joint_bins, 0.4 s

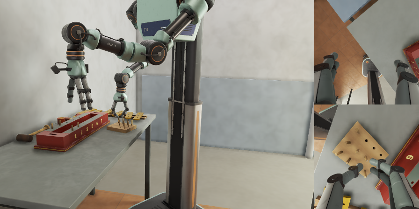R joints -49 21 114 16 -57 29, 151 -311 846, 9 2 -100, 94 -35 8, 14, tips 0 -16 145, 12 15 146, -12 15 146. L joints 38 -10 67 -8 -105 94, 600 154 1055, 0 0 -100, 0 -100 0, 126, tips 0 75 145, 12 -74 147, -12 -74 147. Torso joints 916. Base. Camera 923 969 1222, -63 -75 -20, -77 64 2

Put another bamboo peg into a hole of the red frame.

136 120 112 126 135 119 28 128 128 128 128 128 128 128 128 128 128 128 128 128 128 128 255 128 128 128 128 128 128 128 128 128 128 128 128 128
